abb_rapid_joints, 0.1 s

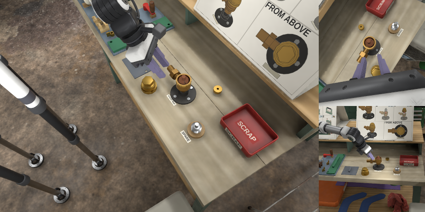R joints 9 91 91 119 117 78 110, 450 -493 112, 24 -42 -87, -87 -49 0, 32. Torso joints 627. Camera 165 -810 623, 32 40 -86, 70 -71 -7
MoveAbsJ [9.2,91.0,90.6,118.5,116.5,78.1,109.6], vmax, fine, tool0;
g_MoveTo 32.0;
Set_torso [627.2];

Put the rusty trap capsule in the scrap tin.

MoveAbsJ [7.2,90.3,91.9,121.1,126.6,73.1,108.6], vmax, fine, tool0;
